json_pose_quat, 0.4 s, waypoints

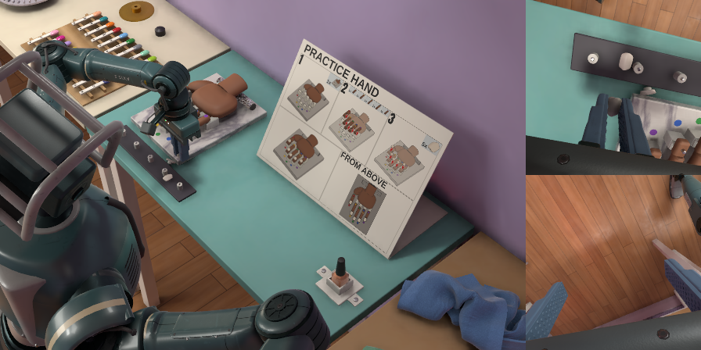R 57 -589 950, 0 0 -100, 0 100 0, 110. L 342 309 853, -1 0 -100, -25 97 0, 13. Base. Camera 32 -912 2045, 27 65 -72, 91 -41 -3
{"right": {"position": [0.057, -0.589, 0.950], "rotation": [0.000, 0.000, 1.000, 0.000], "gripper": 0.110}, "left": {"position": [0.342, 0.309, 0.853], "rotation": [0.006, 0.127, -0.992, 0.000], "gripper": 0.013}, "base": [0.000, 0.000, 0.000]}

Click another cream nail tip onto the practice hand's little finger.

{"left": {"position": [0.390, 0.393, 0.875], "rotation": [0.001, 0.132, -0.991, -0.005], "gripper": 0.008}}
